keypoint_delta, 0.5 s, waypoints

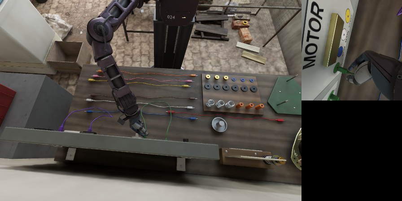R -50 675 90, 66 41 -63, -50 87 4, 6, tips 8 24 104, 14 50 106, 5 36 57, -8 34 51, -18 33 46. Base. Camera 739, -2 93 36, 100 3 0

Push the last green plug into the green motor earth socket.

R502501502502496500498503500t504501501i499504500m500500504r500500503l500500501 B500500500
